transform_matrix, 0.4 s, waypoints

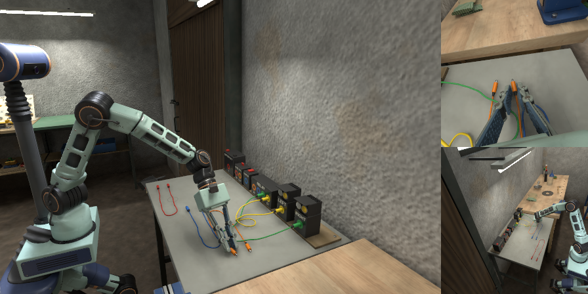R 508 -332 24, 13 -63 -77, -98 -21 0, 16. Base. Camera 250 -970 559, 33 89 -30, 93 -36 -3
matrix: 0.158 -0.979 0.132 0.508 -0.752 -0.206 -0.626 -0.332 0.640 0.000 -0.768 0.024; gripper: 0.016
base: 0.000 0.000 0.000

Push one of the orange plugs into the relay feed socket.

matrix: 0.158 -0.979 0.132 0.509 -0.753 -0.206 -0.624 -0.332 0.638 -0.001 -0.770 0.022; gripper: 0.000
